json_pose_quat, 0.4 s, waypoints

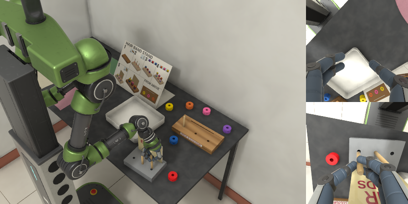R 289 -302 914, 0 0 -100, -27 96 0, 0, tips 0 -7 144, 12 8 146, -12 6 145. L 359 201 993, 0 0 -100, 71 71 0, 50, tips 0 34 145, 12 -33 146, -12 -33 146. Base. Camera -394 -983 2214, 52 51 -69, 70 -71 0
{"right": {"position": [0.289, -0.302, 0.914], "rotation": [0.001, -0.135, 0.991, 0.000], "gripper": 0.000, "thumb": [0.000, -0.007, 0.144], "index": [0.012, 0.008, 0.146], "middle": [-0.012, 0.006, 0.145]}, "left": {"position": [0.359, 0.201, 0.993], "rotation": [0.001, -0.381, -0.924, 0.002], "gripper": 0.050, "thumb": [0.000, 0.034, 0.145], "index": [0.012, -0.033, 0.146], "middle": [-0.012, -0.033, 0.146]}, "base": [0.000, 0.000, 0.000]}

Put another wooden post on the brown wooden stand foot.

{"right": {"position": [0.294, -0.309, 0.974], "rotation": [0.001, -0.136, 0.991, 0.000], "thumb": [0.000, -0.001, 0.142], "index": [0.012, 0.002, 0.144], "middle": [-0.012, 0.002, 0.144]}}
